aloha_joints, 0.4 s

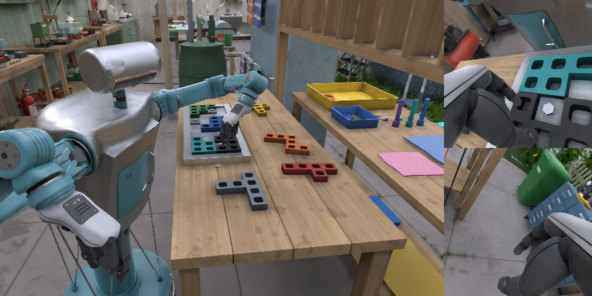R joints 144 100 -83 123 88 -97 31, 417 -460 991, 0 0 -100, 99 -17 0, 25, tips 15 19 124, 15 75 126, 6 43 74. L joints 114 61 -79 107 132 -94 -55, 430 239 918, -13 9 -99, 35 94 4, 27, tips 15 -18 125, 15 -77 125, 6 -44 74. Torso joints 122. Base. Camera 700 -745 1380, -26 86 -44, 96 29 -1
[1.989, 1.067, -1.374, 1.866, 2.303, -1.638, -0.955, 0.28, 0.015, -0.018, 0.125, 0.015, -0.077, 0.125, 0.006, -0.044, 0.074, 2.519, 1.739, -1.452, 2.151, 1.534, -1.697, 0.544, 0.26, 0.015, 0.019, 0.124, 0.015, 0.075, 0.126, 0.006, 0.043, 0.074, 0.122, 0.000, 0.000, 0.000]

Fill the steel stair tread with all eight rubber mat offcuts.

[2.022, 1.114, -1.352, 1.702, 2.212, -1.614, -0.857, 0.27, 0.015, -0.019, 0.125, 0.015, -0.075, 0.125, 0.007, -0.044, 0.074, 2.517, 1.740, -1.454, 2.152, 1.533, -1.694, 0.544, 0.27, 0.015, 0.019, 0.124, 0.015, 0.075, 0.126, 0.006, 0.043, 0.074, 0.123, 0.000, 0.000, 0.000]
